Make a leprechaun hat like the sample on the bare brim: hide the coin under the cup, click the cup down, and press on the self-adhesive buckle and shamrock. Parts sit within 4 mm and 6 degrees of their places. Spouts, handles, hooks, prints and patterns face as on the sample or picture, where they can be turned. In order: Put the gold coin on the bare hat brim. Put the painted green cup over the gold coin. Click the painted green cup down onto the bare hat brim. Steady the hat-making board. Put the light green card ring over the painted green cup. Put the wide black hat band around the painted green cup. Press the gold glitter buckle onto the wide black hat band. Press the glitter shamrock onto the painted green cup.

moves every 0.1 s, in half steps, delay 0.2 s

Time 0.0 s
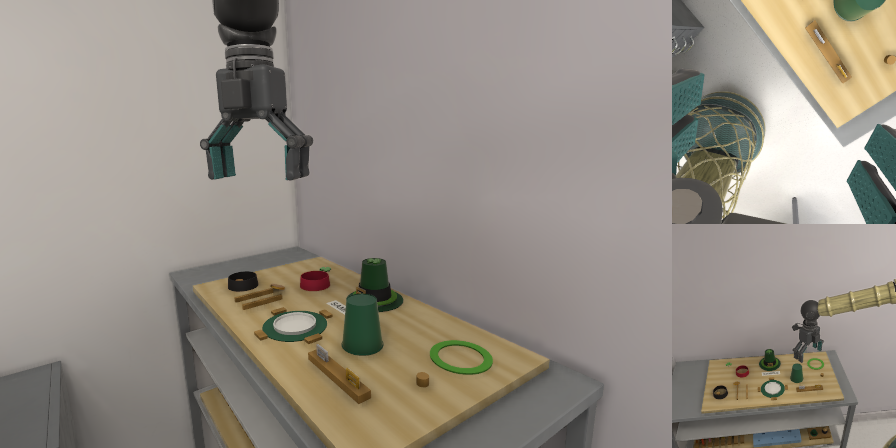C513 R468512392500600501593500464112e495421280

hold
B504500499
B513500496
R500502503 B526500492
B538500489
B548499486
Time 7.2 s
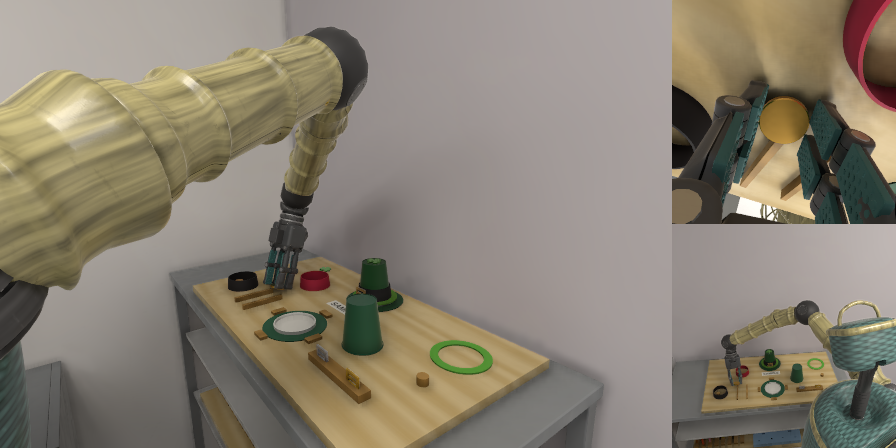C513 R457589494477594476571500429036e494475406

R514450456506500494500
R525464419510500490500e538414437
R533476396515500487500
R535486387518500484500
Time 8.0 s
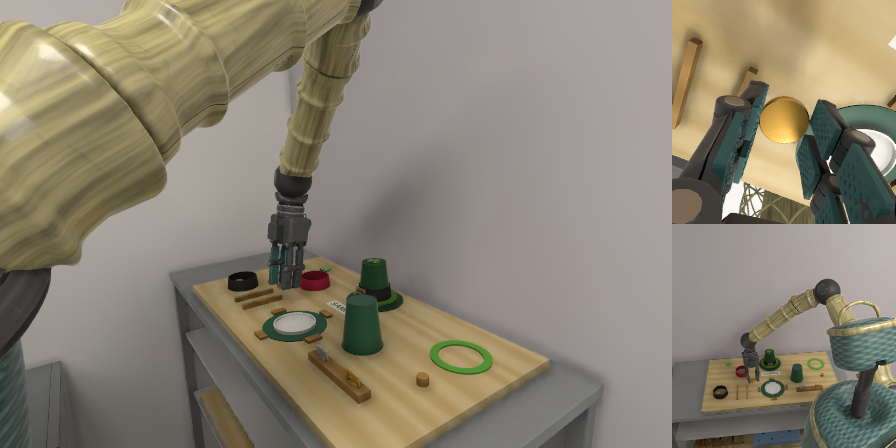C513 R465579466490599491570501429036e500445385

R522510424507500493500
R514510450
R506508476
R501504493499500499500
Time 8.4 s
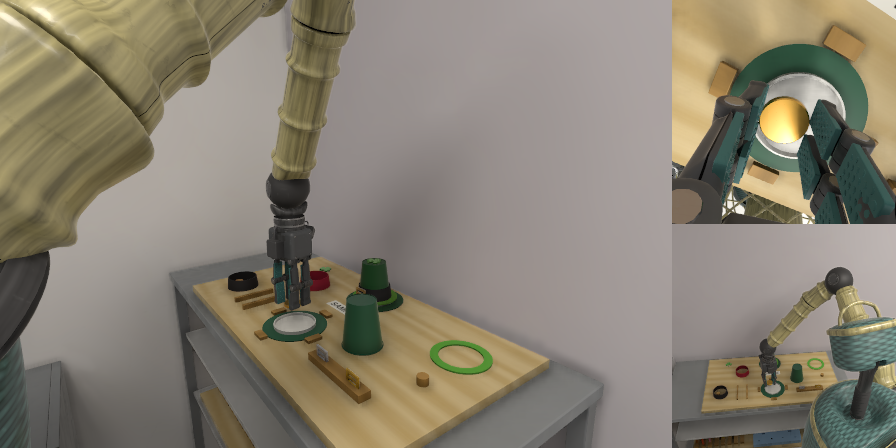C513 R471580446499600500570501429036e497430374

hold
R499498501
hold
hold
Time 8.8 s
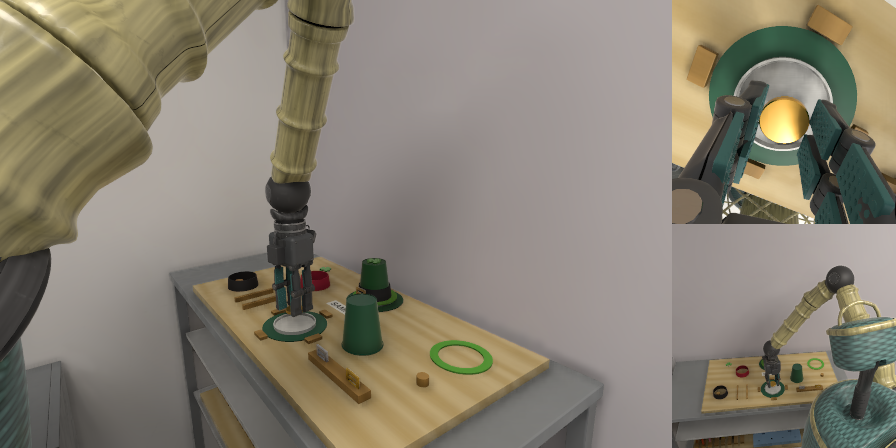C513 R472582442500600500570500429036e496429374

R500520500e503512511
R497538500e499522524
R497540500e495520526
R499526499e495514517
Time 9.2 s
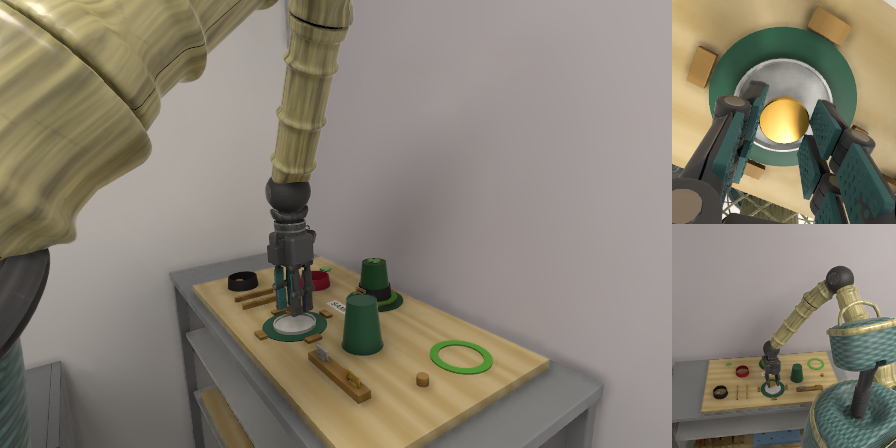C513 R472582443500600500570500429036e497430375

R499512499
hold
hold
R500502500500500500504
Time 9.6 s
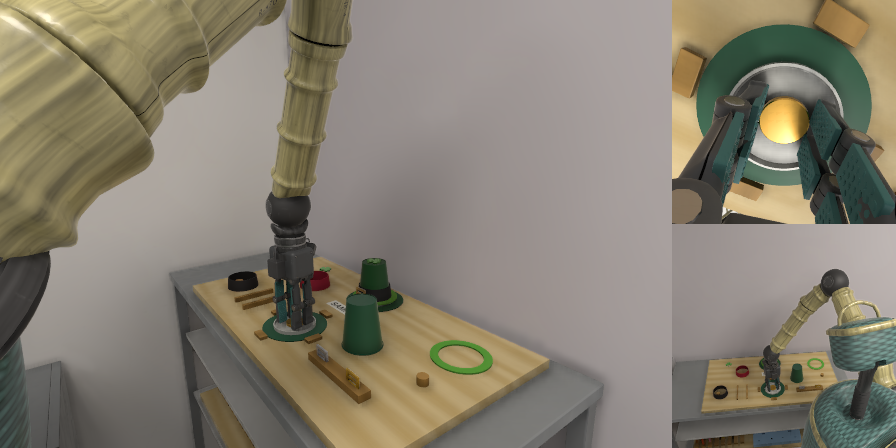C513 R472589443500600500570500429036e496433379

hold
R500500500
hold
hold
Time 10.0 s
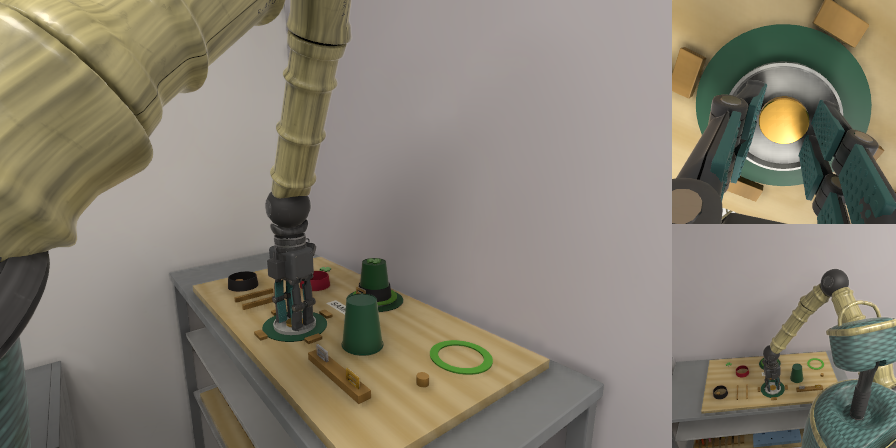C513 R472589442500600500570500429040e496433379

hold
R500476500
R501450499500500500540
R511422491500500500540e518462443
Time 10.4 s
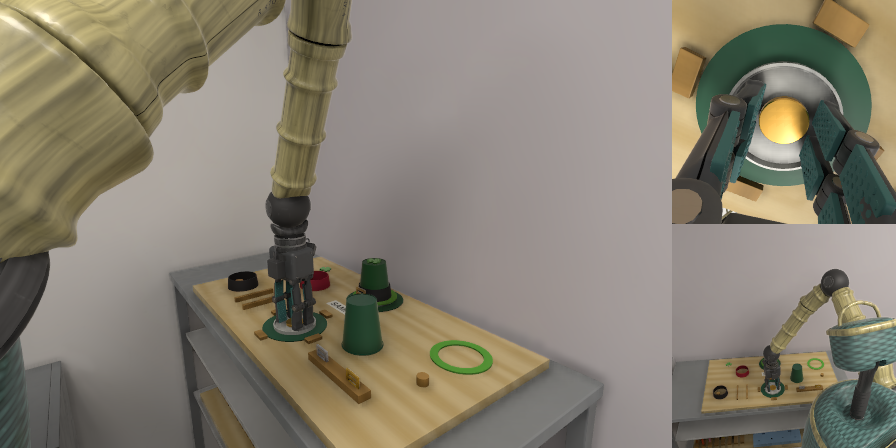C513 R472589442500600500570500429040e496433379

R524408481500500500540e529458423
R540404469500500500534e536456407
R553410459e541460401
R569434447e547472401
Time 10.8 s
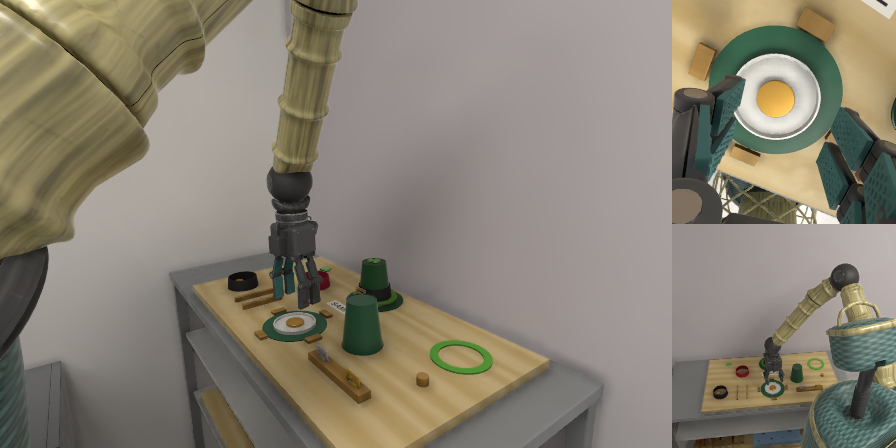C513 R474574441500600500570500429080e499425367

R583462435e550486407
R589490432e550500418
R583506438e546506431
R562514452e533510454
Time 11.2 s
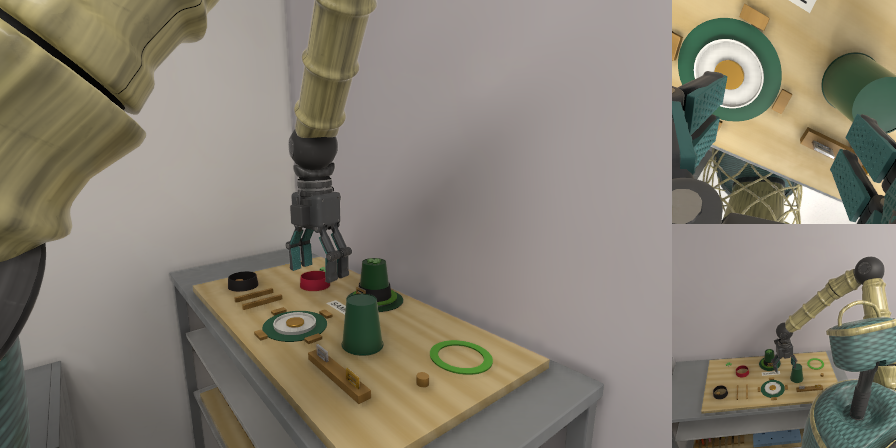C513 R488560429500600501571501429090e509419346

R542514468e520508473
R521508484
hold
hold
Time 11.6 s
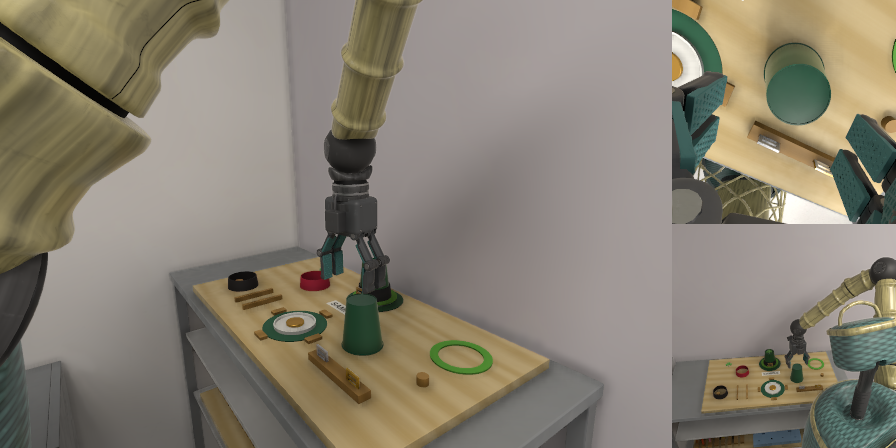C513 R501561419499600501570501429090e517421334

hold
R507520507499500499493
R515540514
R512554514
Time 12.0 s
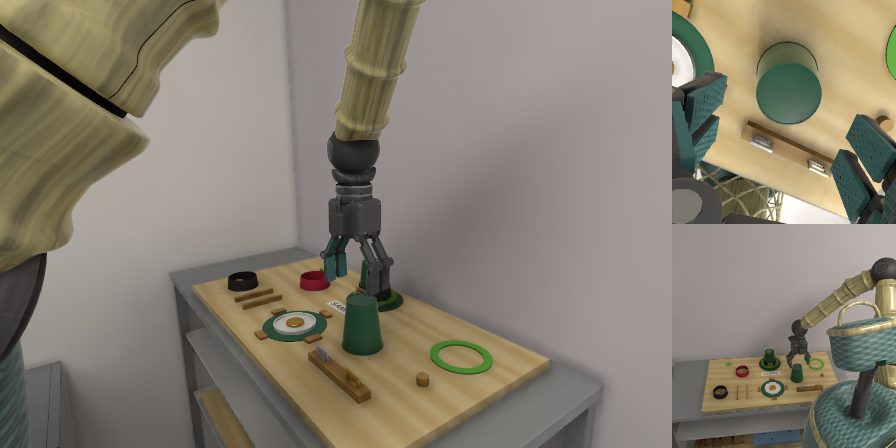C513 R503562418500600500570500429090e517421334

R506554508e511526535
R501544501
R500530500
hold
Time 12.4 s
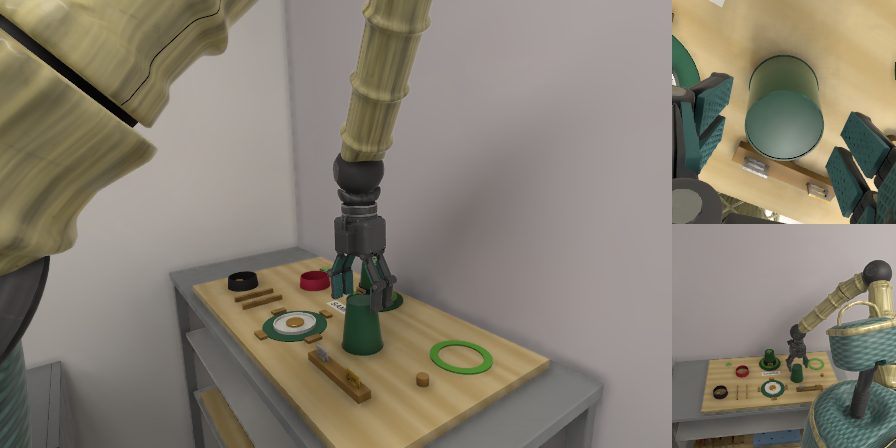C513 R506572420500600499570499429083e518425342

R497504500
R499500499
hold
R500498500501500501469
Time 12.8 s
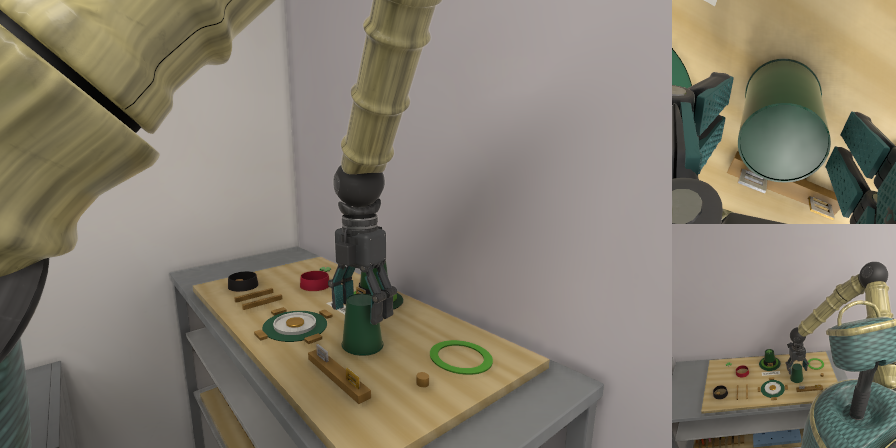C513 R506576421500600500570499429083e518427345

hold
R499500499500500500500
hold
R499502501
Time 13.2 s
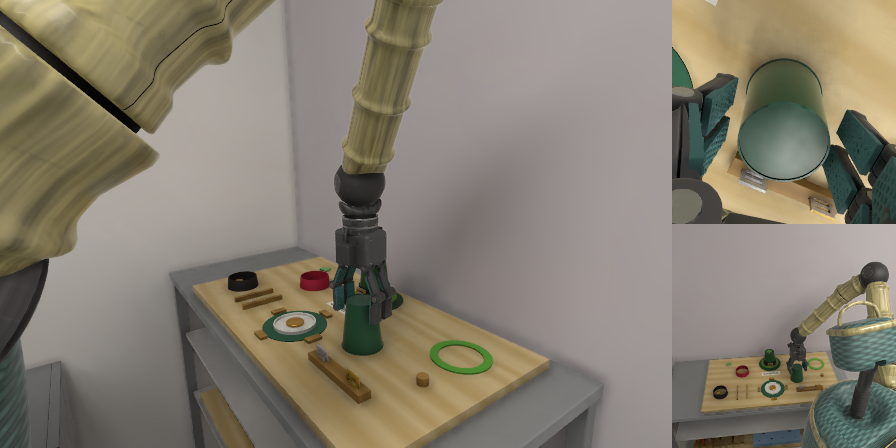C513 R506576420500600500570500429067e519427344

hold
hold
hold
R499478501
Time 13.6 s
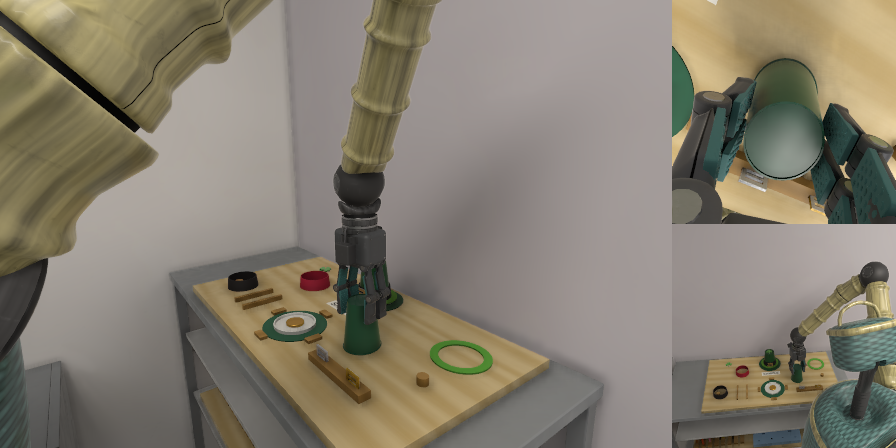C513 R505576420500600500570500429053e519427344

R490458507
R460450525e479478499
R428460544e464482529
R410478560e452488556
